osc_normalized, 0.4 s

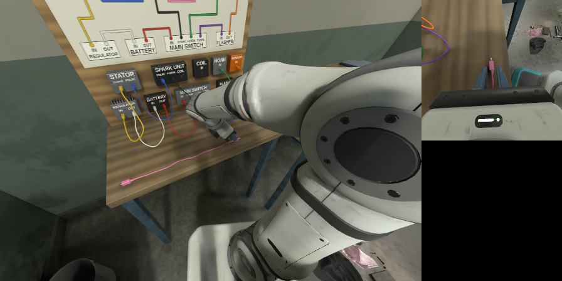R 429 21 858, 24 -57 -78, -92 -39 0, 20. Base. Camera 5 144 1255, 71 -5 -70, -7 -100 0

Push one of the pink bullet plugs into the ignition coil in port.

[0.032, -0.077, -0.132, 0.000, 0.001, 0.027, 0.64, 0.000, 0.000, 0.000]
